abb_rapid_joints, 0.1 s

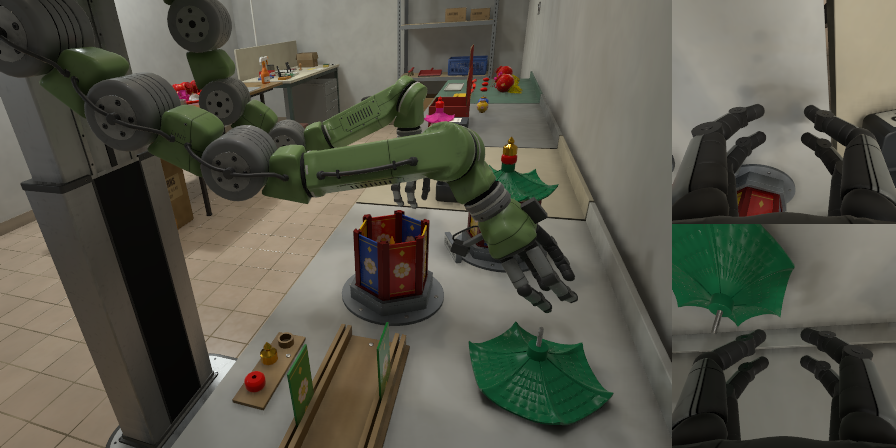R joints -11 47 2 49 150 70 88, 814 -93 101, 64 -4 -77, 7 100 0, 38, tips 18 -27 146, 18 27 146, -18 27 147, -18 -27 147. L joints 17 9 30 75 126 144 2, 534 325 52, 7 -2 -100, 26 97 0, 44, tips 18 30 147, 18 -30 146, -18 -30 147, -18 30 147. Torso joints 685. Base. Camera 704 -679 473, -32 84 -43, 94 33 -6
T_ROB_R: MoveAbsJ [-11.3,47.4,1.9,48.9,149.7,70.2,88.0], vmax, fine, tool0;
T_ROB_R: g_MoveTo 37.9;
T_ROB_R: Set_thumb [18.2,-27.2,146.4];
T_ROB_R: Set_index [18.4,26.7,146.3];
T_ROB_R: Set_middle [-18.4,27.5,146.9];
T_ROB_R: Set_ring [-18.4,-27.2,146.6];
T_ROB_L: MoveAbsJ [16.9,8.9,30.2,75.4,125.5,143.8,2.4], vmax, fine, tool0;
T_ROB_L: g_MoveTo 43.6;
T_ROB_L: Set_thumb [18.4,29.8,146.9];
T_ROB_L: Set_index [18.4,-29.8,146.2];
T_ROB_L: Set_middle [-18.4,-29.7,147.1];
T_ROB_L: Set_ring [-18.4,29.6,146.8];
Set_torso [684.7];
Set_base [0.0,0.0,0.0];

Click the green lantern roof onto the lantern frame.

T_ROB_R: MoveAbsJ [-11.3,47.5,1.7,48.7,149.8,70.0,88.2], vmax, fine, tool0;
T_ROB_R: g_MoveTo 38.3;
T_ROB_R: Set_thumb [18.2,-27.4,146.5];
T_ROB_R: Set_index [18.4,27.1,146.4];
T_ROB_R: Set_middle [-18.4,27.7,146.7];
T_ROB_R: Set_ring [-18.4,-27.3,146.7];
T_ROB_L: MoveAbsJ [16.9,9.1,29.9,75.2,125.7,143.5,2.5], vmax, fine, tool0;
T_ROB_L: g_MoveTo 44.1;
T_ROB_L: Set_index [18.4,-30.1,146.3];
T_ROB_L: Set_middle [-18.4,-30.1,146.3];
T_ROB_L: Set_ring [-18.4,30.0,147.2];
Set_base [0.0,0.2,0.0];
